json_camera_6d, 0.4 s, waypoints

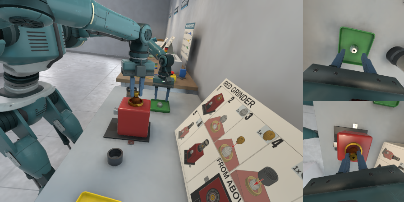R -58 -31 592, -10 90 43, 94 -5 33, 21. L 54 -15 866, -10 90 43, -99 -12 2, 50. Base. Camera 408, 11 -90 -43
{"right": {"position": [-0.058, -0.031, 0.592], "rotation": [-0.318, -0.438, 0.841, 0.943, -0.051, 0.330], "gripper": 0.021}, "left": {"position": [0.054, -0.015, 0.866], "rotation": [-0.073, 0.420, -0.904, -0.992, -0.123, 0.023], "gripper": 0.050}, "base": [0.000, 0.000, 0.000]}

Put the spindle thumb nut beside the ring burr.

{"right": {"position": [-0.057, -0.031, 0.592], "rotation": [-0.592, -0.402, 0.698, 0.799, -0.184, 0.572], "gripper": 0.000}, "left": {"position": [0.054, -0.015, 0.867], "rotation": [-0.073, 0.420, -0.904, -0.992, -0.123, 0.023], "gripper": 0.050}, "base": [0.000, 0.000, 0.000]}
